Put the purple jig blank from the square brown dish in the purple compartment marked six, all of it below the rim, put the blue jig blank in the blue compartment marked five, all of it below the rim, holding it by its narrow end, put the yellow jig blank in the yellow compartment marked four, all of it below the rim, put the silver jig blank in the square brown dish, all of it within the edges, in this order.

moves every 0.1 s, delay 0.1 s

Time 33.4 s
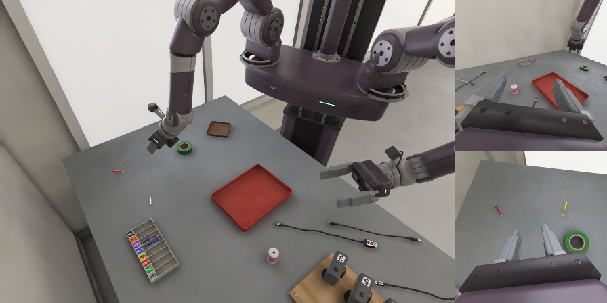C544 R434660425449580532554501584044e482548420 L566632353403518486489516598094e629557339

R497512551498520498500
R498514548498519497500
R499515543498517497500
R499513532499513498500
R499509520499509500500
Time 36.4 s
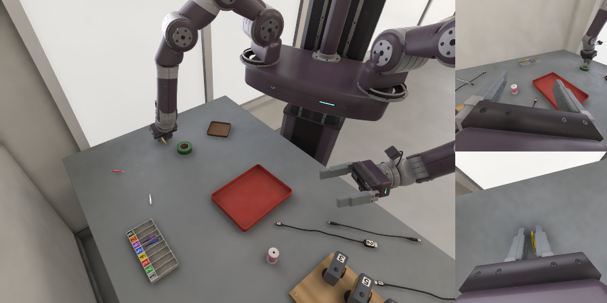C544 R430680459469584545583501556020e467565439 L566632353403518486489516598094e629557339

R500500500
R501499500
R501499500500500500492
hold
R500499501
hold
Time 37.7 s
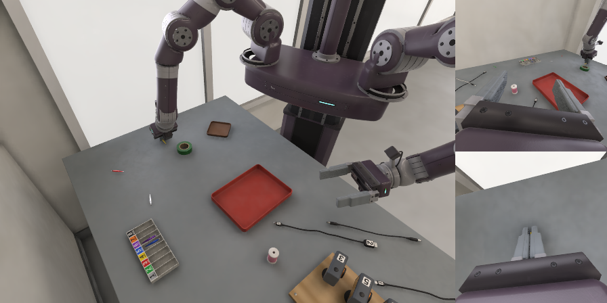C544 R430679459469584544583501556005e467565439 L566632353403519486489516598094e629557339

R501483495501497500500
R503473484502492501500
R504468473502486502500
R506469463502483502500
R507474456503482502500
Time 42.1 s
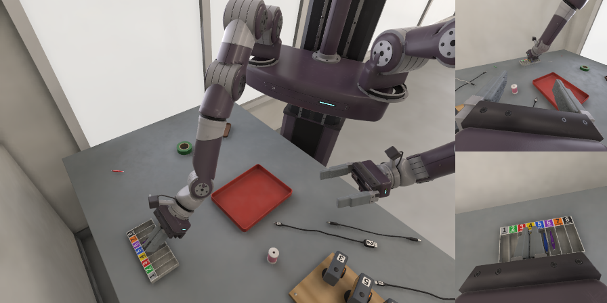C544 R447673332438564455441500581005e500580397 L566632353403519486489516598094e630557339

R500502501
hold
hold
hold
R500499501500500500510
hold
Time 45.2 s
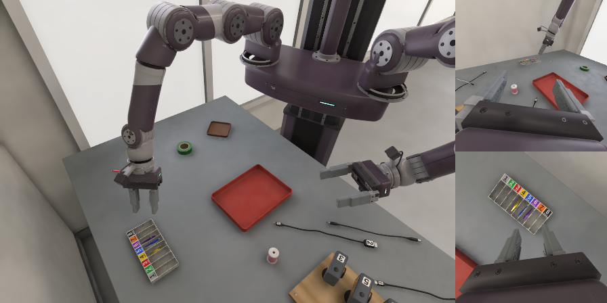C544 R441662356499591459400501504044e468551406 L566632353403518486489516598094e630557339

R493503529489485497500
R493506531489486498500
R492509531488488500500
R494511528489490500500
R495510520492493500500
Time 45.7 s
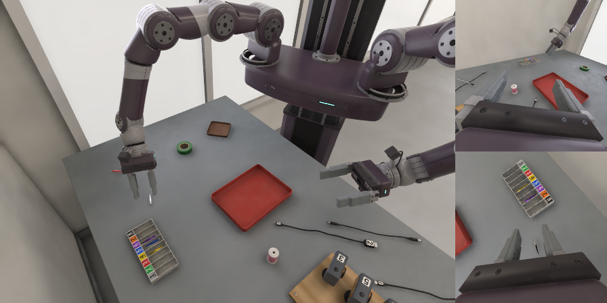C544 R437665372516581444403503477044e457557421 L566632353403518486489516598094e630557339

R497508513495496500500
R499504507498498501500
R500502504499499501500
hold
hold
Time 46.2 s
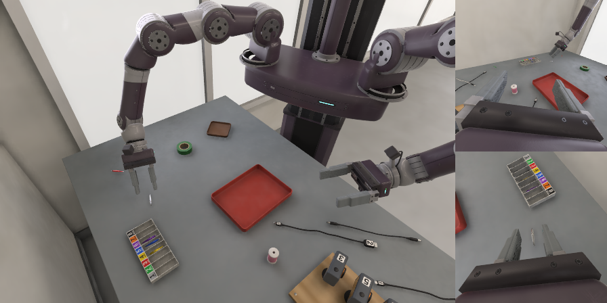C544 R435669378519577439405499469044e453563427 L566632353403519486489516598094e630557339

hold
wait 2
R501499500
R502499500
hold
hold
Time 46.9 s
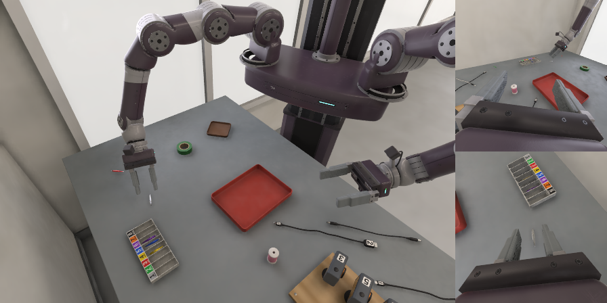C544 R435669378519577439405499469044e453563427 L566632353403519486489516598094e630557339

R502506495500500500492
R504513490500501500477
R504518490
R503518495
R501515498
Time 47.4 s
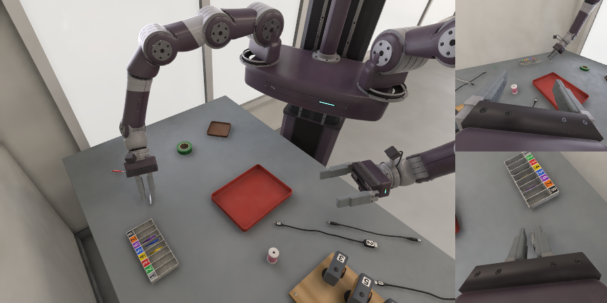C544 R436675374519577439405500470021e454569425 L566632353403519486489516598094e630557339

R500510500
R500505501
R501503501
hold
hold
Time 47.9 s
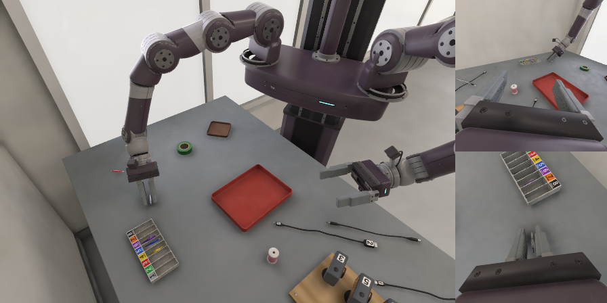C544 R436679374519576438405499470021e455574425 L566632353403518486489516598094e630557339

hold
R501499500500500500491
R501498500
hold
hold
R500499501500500500488
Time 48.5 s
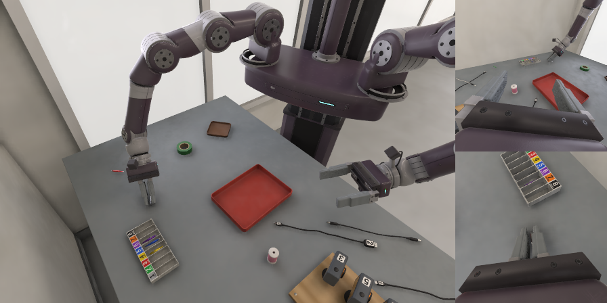C544 R437679374519577438405499470012e455574424 L566632353403519486489516598094e629557339

hold
hold
R501499501
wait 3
R501492501
R501484501
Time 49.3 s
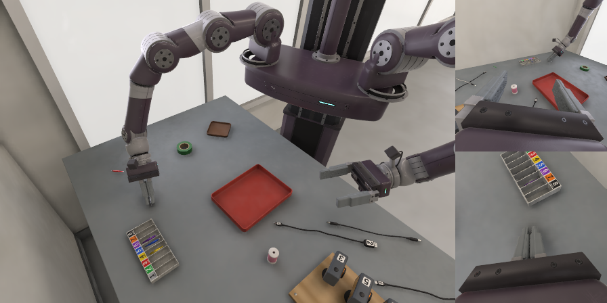C544 R437679374519577439405499470006e455574424 L566632353403519486489516598094e630557339

R501471501
R501460501
R501458500
R501464500
R501476500
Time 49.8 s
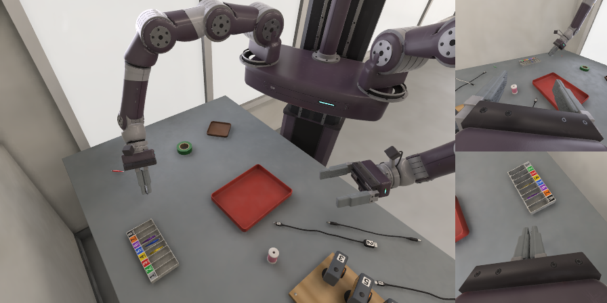C544 R436664374518577438405499470006e455558425 L566632353403518486489516598094e630557339

R501487501
hold
R500498501
hold
hold
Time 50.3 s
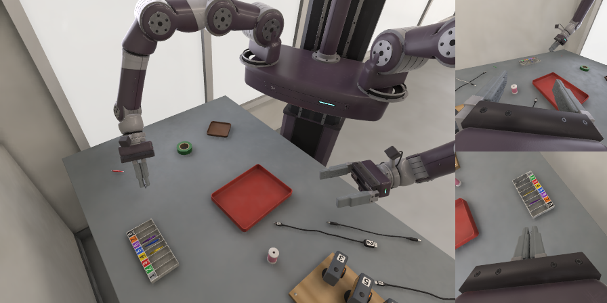C544 R437657374519577439405500470006e455552425 L566632353403519486489516598094e630557339

hold
B495500500
B487500500
B477501500
B468501500
R503497503 B459502500
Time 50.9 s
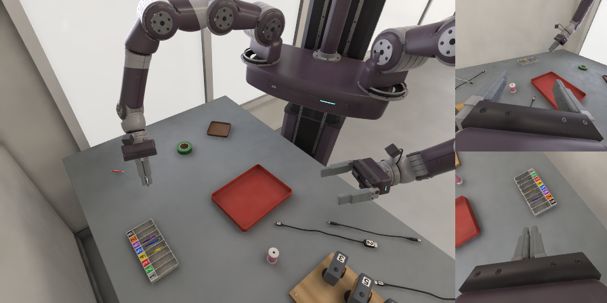C544 R439658378519577439405500470006e458552429 L568632357403519486490516598094e633557344

B451502500
B445502500
B439502500
B435503499
B431503499
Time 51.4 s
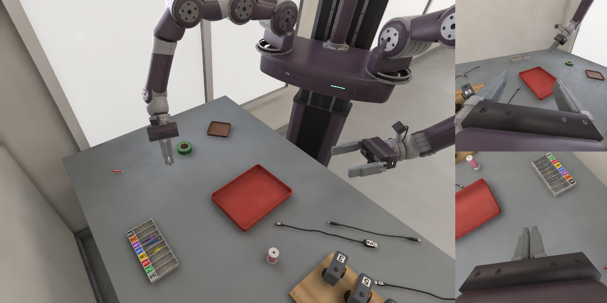C544 R454657401519577439405500470006e473552452 L583632380403519486489516598094e647557366

B430502500
B429502500
B430503500
B433503500
B437502500
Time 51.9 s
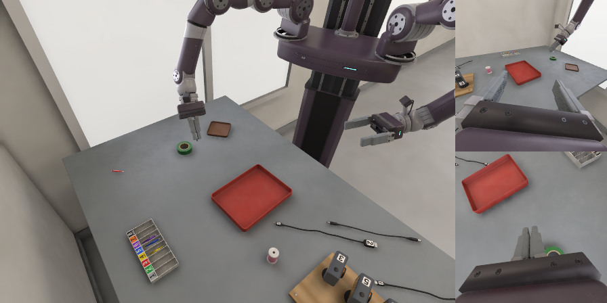C544 R474657433519576438405499470006e493552483 L603632412403518487490517598094e667557397

B441502500
B447502500
B455502499
B463501499
B471501500
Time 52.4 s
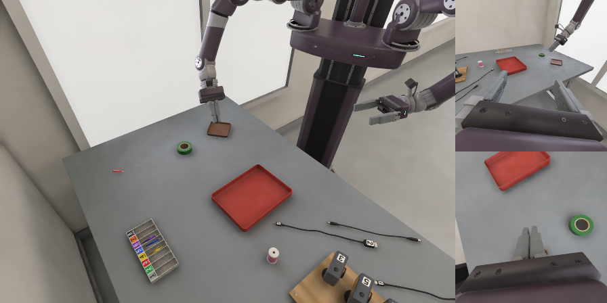C544 R490657458519576438405499470006e509552508 L619631437403518487490517598094e682557422

B481501500
B491500500
hold
hold
hold
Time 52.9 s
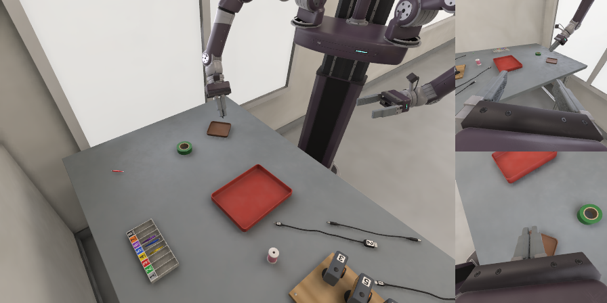C544 R495657465519576438405499470006e514552516 L624632444403518487490517598094e687557430

hold
hold
R501500502500502500500
R499503503500505500500
R497506504500509500500
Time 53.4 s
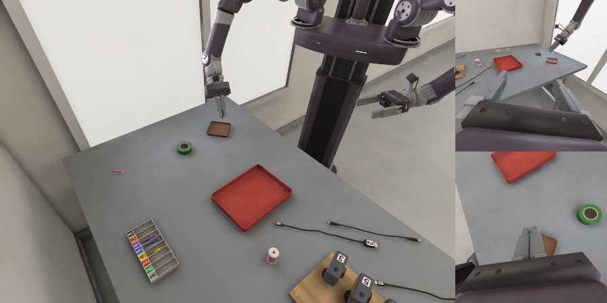C544 R495657465518577438404499471006e513552516 L624632444403518487490517598094e687557430

R496508506500513500500
R496510508500516500500
R496510509500517500500
R495511509500518501500
R495511508500518501500
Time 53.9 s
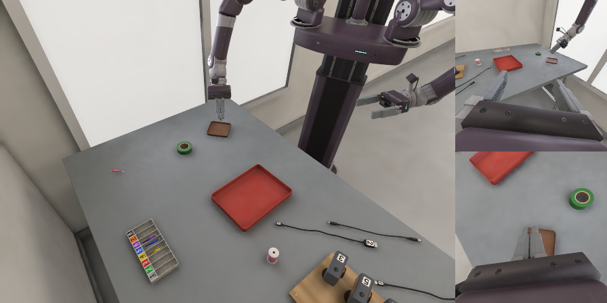C544 R492662468504576436400500494006e513554517 L624632444403519487490516598094e687557430

R496511508501516500500
R496509507501513500500
R497506505500509501500
R499503503500506501500
R500501501500504500500
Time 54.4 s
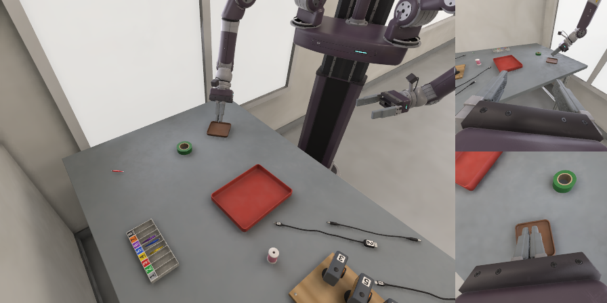C544 R490668472487577437402500520006e514557517 L624632444403519487490516598094e687557430

hold
hold
R501500501
hold
hold
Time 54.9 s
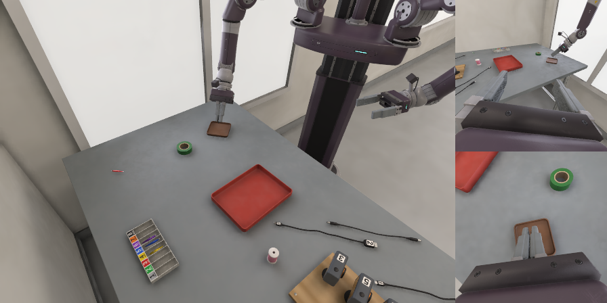C544 R490668472485577438403500524006e514557516 L624632444403519487490516598094e687557430

R499505496
R498512492
R499516493
R499515496
R500512499
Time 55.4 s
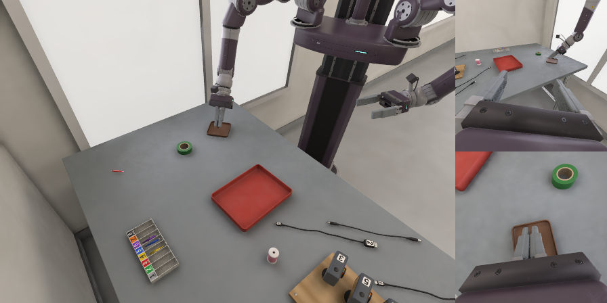C544 R489674469485577438403500523006e514562515 L624632444403519487490516598094e687557430

R500508500
R500505501
R501503501500501500500
hold
hold
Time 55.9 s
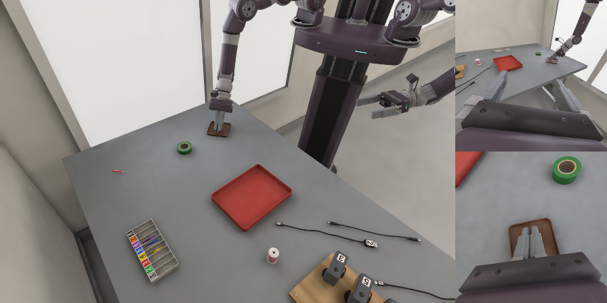C544 R489678469484577438403500524006e515567514 L624632444403519487490516598094e687557430

hold
R500499501500500500510
R500499501500500500509
hold
hold
R501495500
